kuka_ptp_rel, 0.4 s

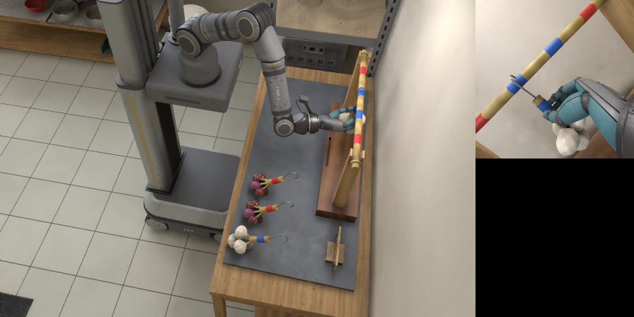R joints 20 49 -13 107 -40 -81 115, 583 -123 223, 65 76 6, 76 -65 0, 11, tips 13 27 104, 18 50 105, 3 52 105. Torso joints 577. Base. Camera 433 -1045 1219, -13 56 -82, 98 22 0

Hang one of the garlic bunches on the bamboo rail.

PTP_REL {A1 0.02, A2 0.62, A3 0.23, A4 -0.14, A5 0.56, A6 -0.39, A7 -0.76}
GRIP(0.0)
